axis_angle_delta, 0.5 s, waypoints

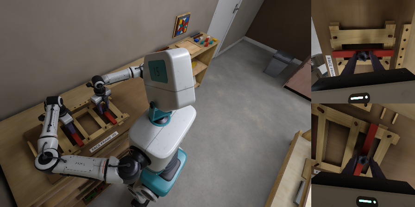R 508 -24 79, 0 0 -100, 0 -100 0, 49. L 554 214 81, 0 0 -100, 100 -7 0, 49. Base. Camera -98 390 984, 30 -58 -76, -82 -56 11

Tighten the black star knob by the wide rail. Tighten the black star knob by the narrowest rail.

right position: 0.1 0.0 0.0; rotation: -0.01 0.02 1.00 16.7; gripper: 3.0
left position: -0.1 0.0 -0.1; rotation: 0.01 0.00 1.00 17.6; gripper: 2.9
base: 0.0 0.0 0.0
